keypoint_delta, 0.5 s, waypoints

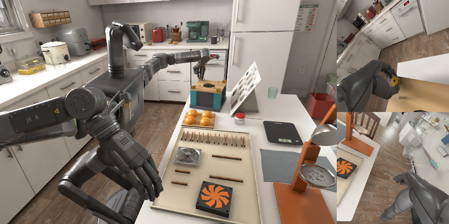R -94 384 371, 0 100 0, 85 0 -53, 96, tips 15 -12 123, 21 106 124, 4 106 125, -13 107 122, -28 104 102. L 217 533 1513, 0 100 0, 24 0 -97, 20, tips 16 -29 124, 24 -65 125, 6 -63 125, -10 -43 56, -22 -42 51. Base. Camera 1452, -3 47 88, 100 6 0

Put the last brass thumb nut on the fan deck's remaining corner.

R499500501 L500500501481500515517500484t499486497i498510497m500503499r500500500l500500500 B500500500
